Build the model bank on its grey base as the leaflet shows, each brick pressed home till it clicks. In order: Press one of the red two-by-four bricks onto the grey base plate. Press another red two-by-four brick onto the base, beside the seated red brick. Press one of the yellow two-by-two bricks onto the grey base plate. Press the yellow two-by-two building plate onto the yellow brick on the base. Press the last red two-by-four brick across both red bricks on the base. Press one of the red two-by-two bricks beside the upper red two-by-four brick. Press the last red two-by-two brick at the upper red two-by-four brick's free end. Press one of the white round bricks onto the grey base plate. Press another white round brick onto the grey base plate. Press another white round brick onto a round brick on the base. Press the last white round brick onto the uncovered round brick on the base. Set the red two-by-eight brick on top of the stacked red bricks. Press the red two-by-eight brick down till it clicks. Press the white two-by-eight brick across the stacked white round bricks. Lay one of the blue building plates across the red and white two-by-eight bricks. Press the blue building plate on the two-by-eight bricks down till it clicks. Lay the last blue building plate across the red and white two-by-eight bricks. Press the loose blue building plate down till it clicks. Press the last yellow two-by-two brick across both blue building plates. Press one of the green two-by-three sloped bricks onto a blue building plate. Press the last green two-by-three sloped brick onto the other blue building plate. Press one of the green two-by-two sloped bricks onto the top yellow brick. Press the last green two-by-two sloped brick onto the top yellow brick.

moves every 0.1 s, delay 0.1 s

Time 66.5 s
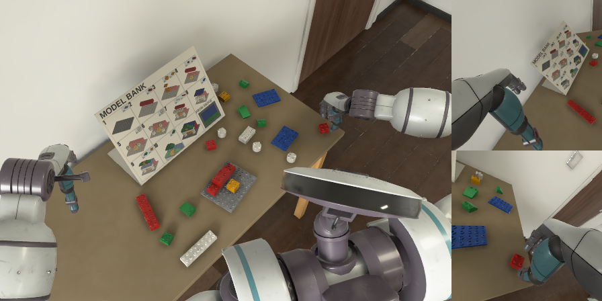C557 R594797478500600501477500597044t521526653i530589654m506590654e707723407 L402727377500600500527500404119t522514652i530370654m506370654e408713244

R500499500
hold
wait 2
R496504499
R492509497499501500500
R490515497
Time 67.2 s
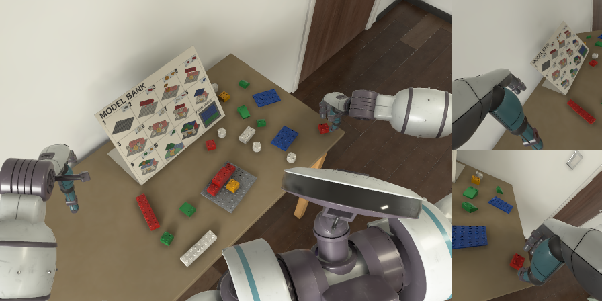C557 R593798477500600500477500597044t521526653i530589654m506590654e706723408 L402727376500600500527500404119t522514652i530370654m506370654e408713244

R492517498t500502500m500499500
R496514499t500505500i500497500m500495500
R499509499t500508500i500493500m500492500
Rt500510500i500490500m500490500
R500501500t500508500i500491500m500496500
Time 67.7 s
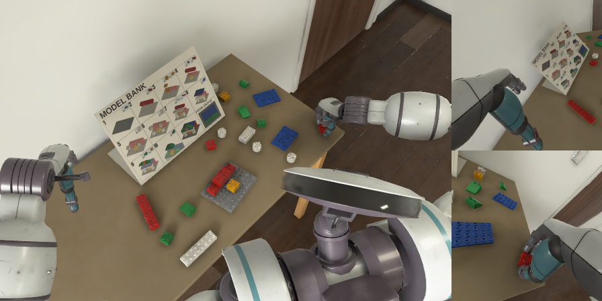C557 R591804477500600500478501598032t521532653i530585654m506584654e704725411 L402727377500600500527500404119t522514652i530370654m506370654e408713244

Rt500498500i500502500m500501500
Rt501509498i500497499m500498499
Rt502520494i500489497m500494498
Rt503527491i500483495m500490497
hold
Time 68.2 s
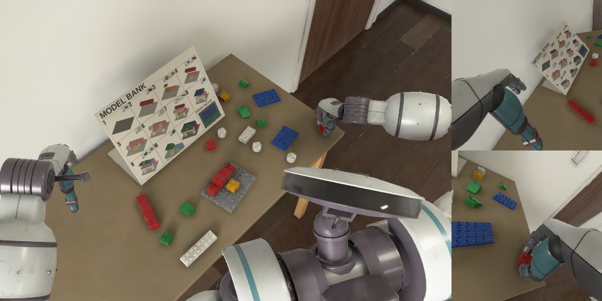C557 R591804477500600500478500597026t522536652i530582654m506582654e704725411 L402727377500600500527500404119t522514652i530370654m506370654e408713244

R500496500t502526491i499481494m501489496
R499488500t502525492
R496478498500499500500e501491499
R491470495500498500500e499488501
R479470489500495500500e492487508
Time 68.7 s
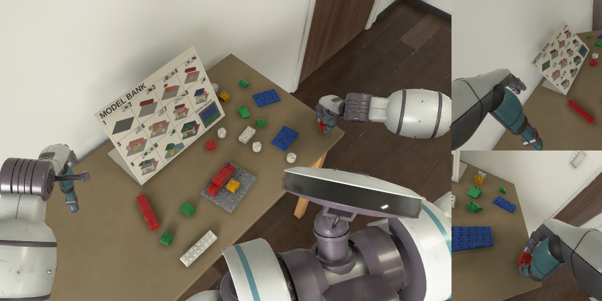C557 R589796476500600500477500597026t521536652i529582654m506582654e704722410 L402727377500600500527500404119t522514652i530370654m506370654e408712244

R462477480500490500500e484489517
R449484474500486500500e475489525
R443488471500485500500e470490529
R442489470500485500500e464491531
R442490469500485500500e462491531
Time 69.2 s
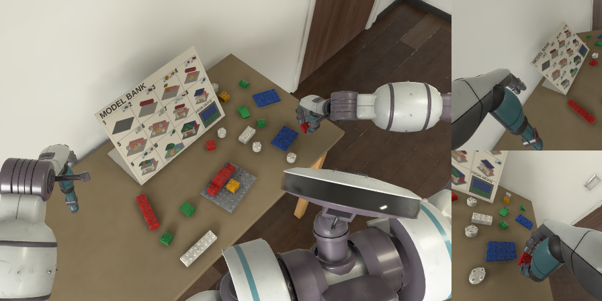C557 R568788465500600500459500591026t521536652i529582654m506582654e695718419 L402727377500600500527500404119t522514652i530370654m506370654e408714244

R442492469499485500500e458490531
R441494469499485500500e454491531
R441496470500485501500e451494529
R441497470500485501500e452496527
R441498470500485501500e447494525
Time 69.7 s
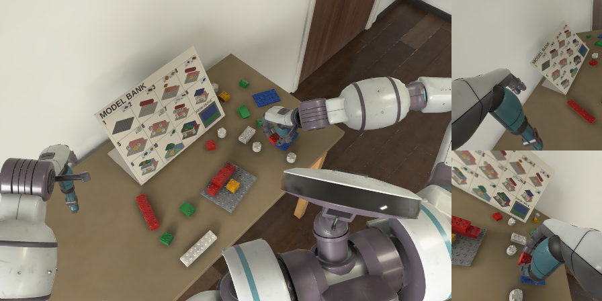C557 R536784449501600501435500576025t521536652i529582654m506582654e668713438 L402727377500600500527500404119t522514652i530370654m506370654e408714244

R442500470499485501500e446497523
R443504470499485501500e444499520
R444505471500486501500e447503518
R452509476500488501500e453505514
R466519482500491501500e463512509
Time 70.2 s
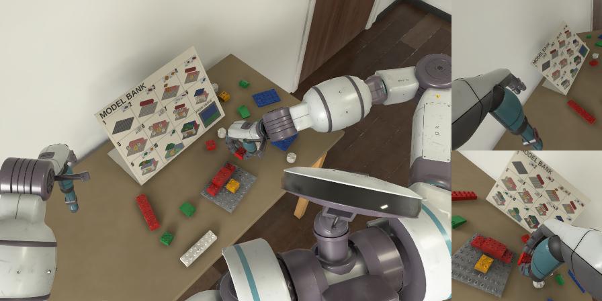C557 R508787434501600500418500557025t521536652i529582654m506582654e641712448 L402728377500600500527500404119t522514652i530370654m506370654e408713244

R480521491500495501500
R492520496
R500516499
R501507500
hold
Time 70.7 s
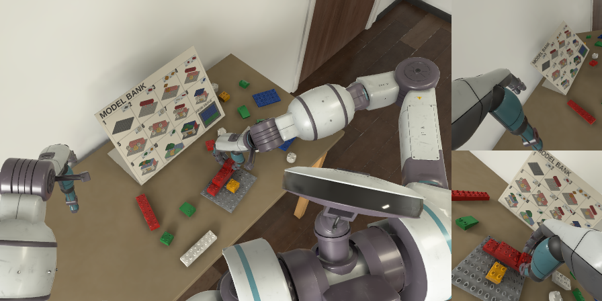C557 R503795432500600500416500554025t521536652i529582654m506582654e635718450 L402727377500600500527500404119t522514652i530370654m506370654e408712243

R500500500
hold
hold
R500502500
R500503499500499500500
R500504499
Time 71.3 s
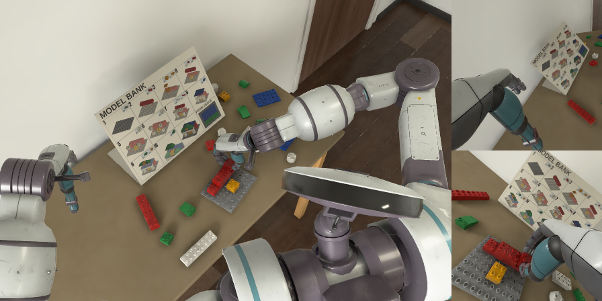C557 R503795431500600500415500553025t521536652i529582654m506582654e635718450 L402727377500600500527500404119t522514652i530370654m506370654e408712243

R500504499
R500504500
R500504500
hold
hold
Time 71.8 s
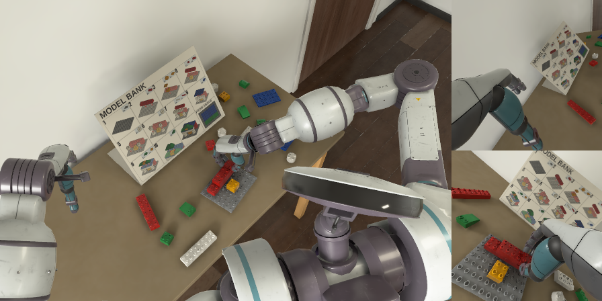C557 R502797431500600500415500553025t521536652i529582654m506582654e635720450 L402727377500600500527500404119t522514652i530370654m506370654e408712243

hold
R500504500
R500507500
R500509500
R500510500
R500509500
hold
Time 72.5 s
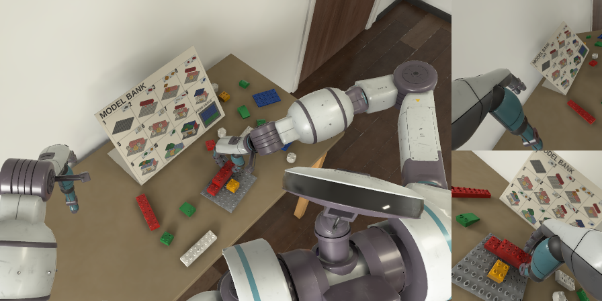C557 R502798431499600500415499553025t521536652i529581654m506581654e635721450 L402727376500600500527500404119t522514652i530370654m506370654e408712243

Rt503527491i500483495m500490497
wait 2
R500504500t501514497i500491498m500495499e499498501
R500501500t500499500i500499500m501500500
R500501500i500501500
Rm500501500
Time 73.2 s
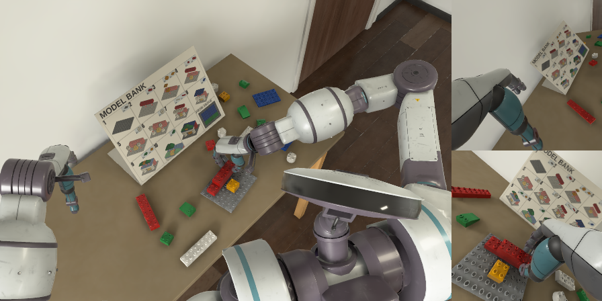C557 R502798431500600500415500553029t521533653i529583654m506582654e635720450 L402727377500600500527500404119t522514652i530370654m506370654e408713244

Rt500501500i500501500
Rt500499500i500501500m500501500
R500500500i500502500m500502500
R500496500m500502499
R500489500
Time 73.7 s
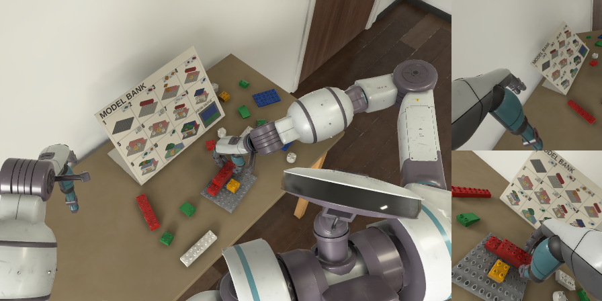C557 R503798431500600500415500553032t521532653i529585654m506584654e635720450 L402727377500600500527500404119t522514652i530370654m506370654e408713244

R498480503500498500500t500498500m500501500
R496473507500495500500e501479497
R491474515500488499500t500495500i500503500m500504501
R484481526500479500500t500495500i500504500m500505500
R480493533499473500500i500504500m500504500e493487500
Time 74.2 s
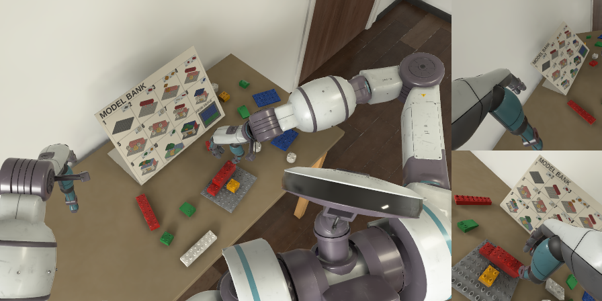C557 R499787437501600500408501539040t521528653i530588654m506588654e635712449 L402727376500600500527500404119t522514652i530370654m506370654e408712244

R479499536499472501500m500502500e488492501 Le500502499
R479503534500474501500
R480506533500474501500
R483517530500474500500e478543507
R485519528500476500500e480543505
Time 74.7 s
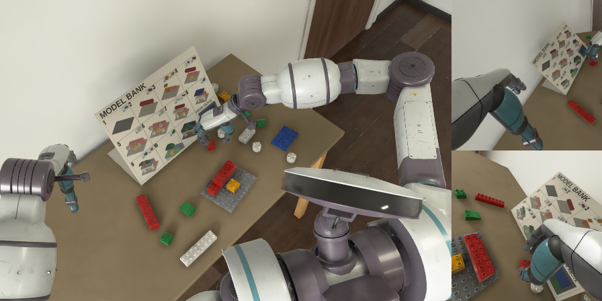C557 R490788452501600500400501497044t521526653i530590654m506590654e629713450 L402727376500600500527500404119t522514652i530370654m506370654e408713244

R487519523500480500500e479536503
R490515516500485501500e481524502
R494514509500490501500
R497509505501495500500
R499503502
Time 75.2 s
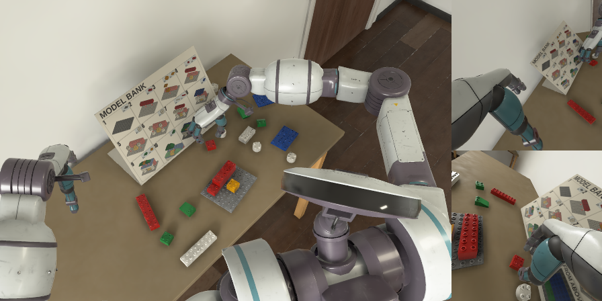C557 R485797461500600499405500469044t521526653i530590654m506590654e619730452 L402727377500600500527500404119t522514652i530370654m506370654e408713244

hold
hold
hold
R502505496
R503509492
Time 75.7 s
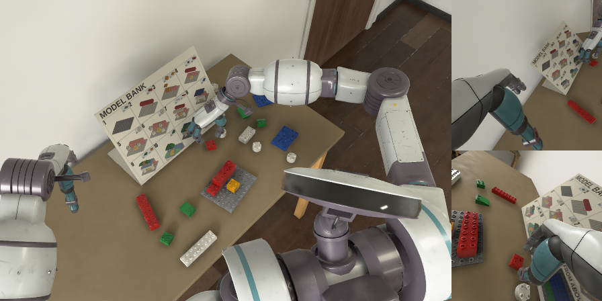C557 R485797461500600500405500469044t521526653i530590654m506590654e619730452 L402727377500600500527500404119t522514652i530370654m506370654e408713244

R504515491
R503517493t500501500i500499500m500499500
R502515496t500505500i500496500m500495500
R500509498t500508500i500492500m500492500
Rt500510500i500490500m500490500
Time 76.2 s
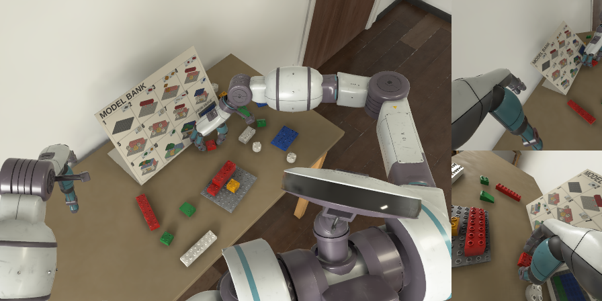C557 R486804458500600500405500469035t521531653i529586654m506586654e620734452 L402727377500600500527500404119t522514652i530370654m506370654e408713244

Rt501500500i500499500m499500500
R500500500t501509498i500495499m500498499
Rt502520494i500489496m500495497
Rt502526492i500483495m501492497
hold
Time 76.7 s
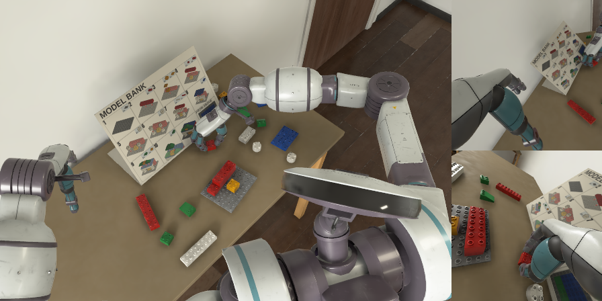C557 R486804458500600500405500469026t521536652i530582654m506583654e620734452 L402727377500600500527500404119t522514652i530370654m506370654e408713244

Rt503525492i500483495m500490497
R500496500
R500490500e501492500
R500481499500501500500e502486500
R500472496500502500500e504480500
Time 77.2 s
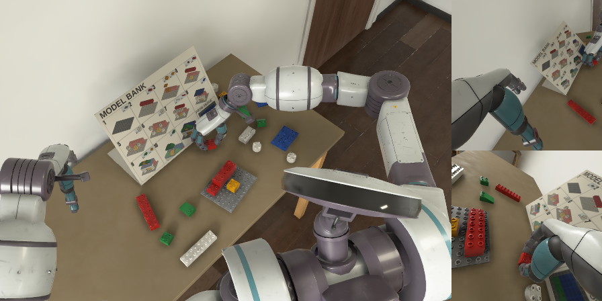C557 R486802458500600500405500469026t521536652i530582654m505582654e620733452 L402727377500600500527500404119t522514652i530370654m506370654e408713244

R501468486500508500500
R502469472500517500500
R503473460500523500500
R503478455500524500500
R503483455499524500500e503476497
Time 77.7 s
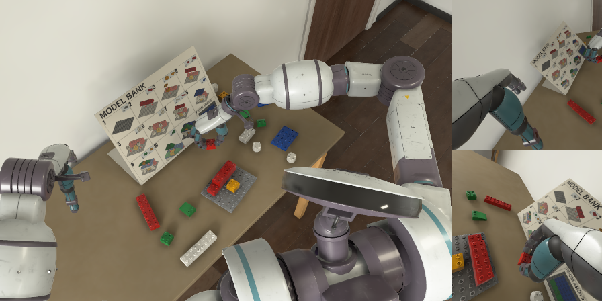C557 R487786443500600501400500497026t522536652i530582654m505582654e625713451 L402727376500600500527500404119t522514652i530370654m506370654e408713244

R503491454499525500500e499504500
R503499451499526500500e495532504
R503504450500527500500e483535504
R502508450500528500500
R501511457501524500500
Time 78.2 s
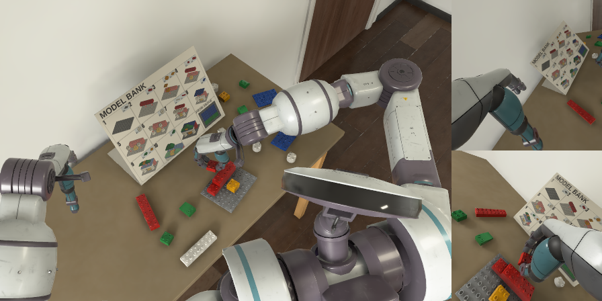C557 R489785419500600500409500542026t522536652i530582654m505582654e620722452 L402727377500600500527500404119t522514652i530370654m506370654e408713244

R501521469500516500500
R501524483500509499500
R500521494
R500513499e496505500
R500506500500500500500e500501500
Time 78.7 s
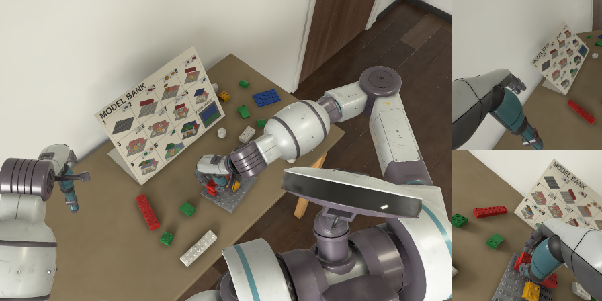C557 R489795411500600500417500556026t522536652i530582654m505582654e613729452 L402727377500600500527500404119t522514652i530370654m506370654e408713244

hold
hold
hold
R500502502
R500504502
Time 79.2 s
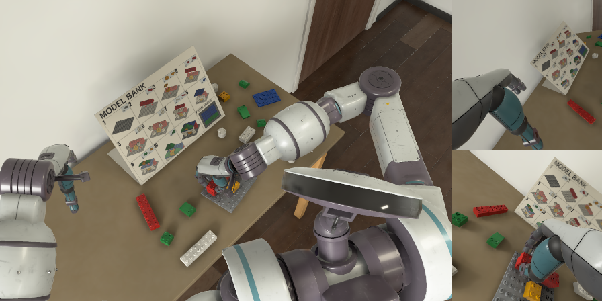C557 R489795411500600500417500556026t522536652i530582654m505582654e613729452 L402727377500600500527500404119t522514652i530370654m506370654e408713244

R500504502
R500504501
R500504501
R500504500
R500503500
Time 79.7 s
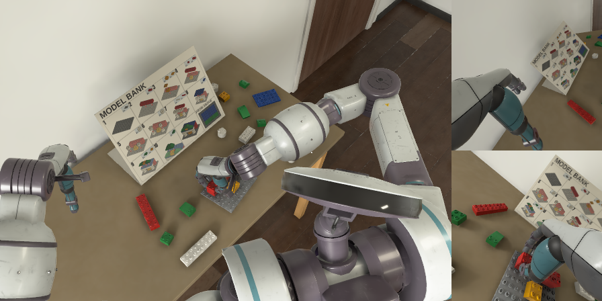C557 R489797411500600500417500556026t522536652i530582654m505582654e613730452 L402727377500600500527500404119t522514652i530370654m506370654e408713244

R501502500
hold
hold
hold
R500504500
R500507500
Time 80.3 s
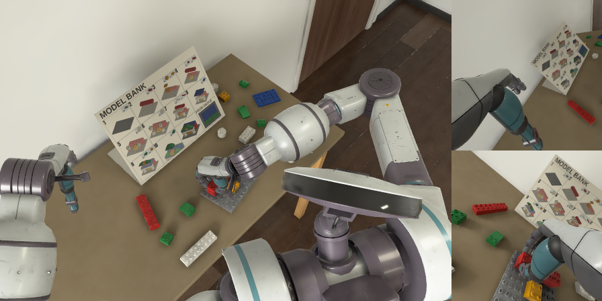C557 R489797411500600500417500556026t522536652i530582654m505582654e613731452 L402727376500600500527500404119t522514652i530370654m506370654e408713244

R500509500
R500511500
hold
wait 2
R500504500t501513497i500492498m500496499
R500501500t500501500i500500501m500499500e498495500
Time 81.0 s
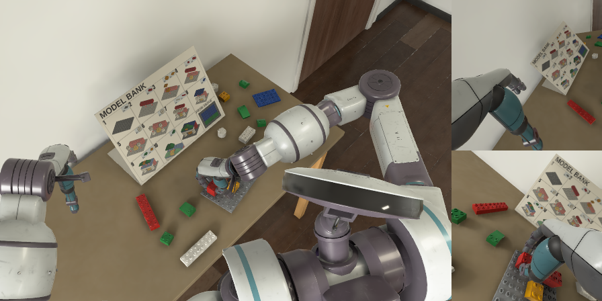C557 R489798411500600500417499556026t521536652i530581654m505582653e613732452 L402727376500600500527500404119t522514652i530370654m506370654e408713244

R500501500t500499500i500501500m500501500e499496500
R500501500
Rt500500499i500501500m500501500
R500499500i500501500m500501500
R500495500t500499500i500501500m500502500
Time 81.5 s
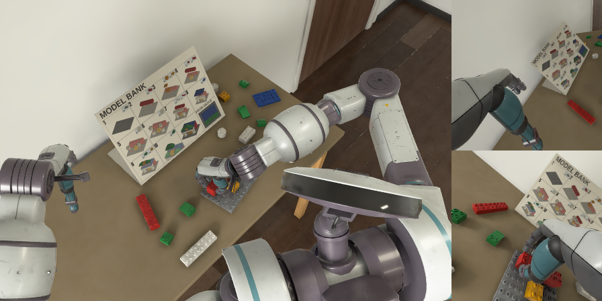C557 R489798411500600500417500556030t521533652i530584654m505584654e613731452 L402727377500600500527500404119t522514652i530370654m506370654e408713244

R500489500
R500482500m500500499
R500479500t500499500m501500500
R500485500t500498501i500501500m500501501
hold
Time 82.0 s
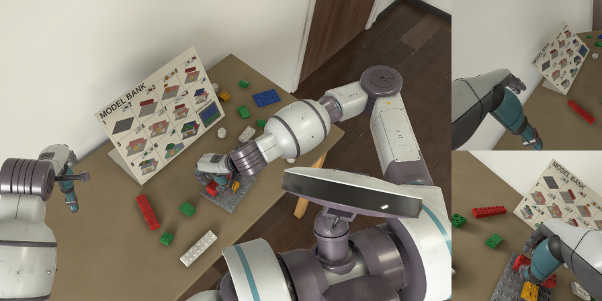C557 R489791411500600500417500556032t521532652i530584654m506585653e613726452 L402727377500600500527500404119t522514652i530370654m506370654e408713244

hold
Ri500501500
R500500500
Rt500498500i499503501
Rt500490502i498513503m501489493
Rt500475502i495524502m502474473
Rt501466500i494535499m502472454
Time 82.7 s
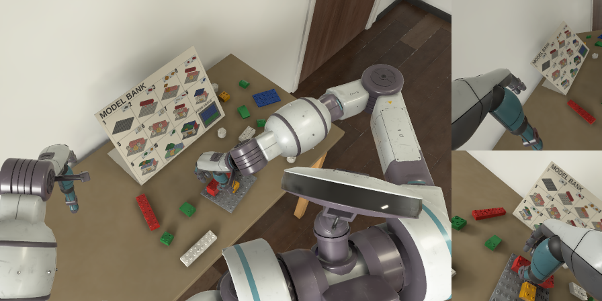C557 R489790411500600500417500556042t521524655i529595657m506578650e613726452 L402727377500600500527500404119t522514652i530370654m506370654e408713244

Rt501468497i494530496m501484455
Rt501480496i497518496m500496472
Ri498506498m501499486
Rm501499493
hold
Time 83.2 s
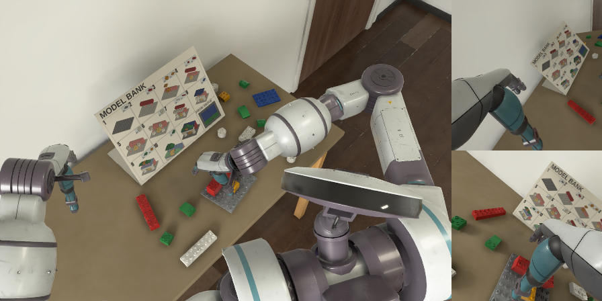C557 R489790411500600500417500556085t522487652i522629653m508555596e613726452 L402727377500600500527500404119t522514652i530370654m506370654e408713244

Rt499506501i499499500m500499498
R503496502500499500500t499510501i499496501
R508491505500497500500t500512501i500493501e514490500
R518489510500494500500t500511500i500491501e528488499
R527490515500491500500t500511500i500490500e544490498
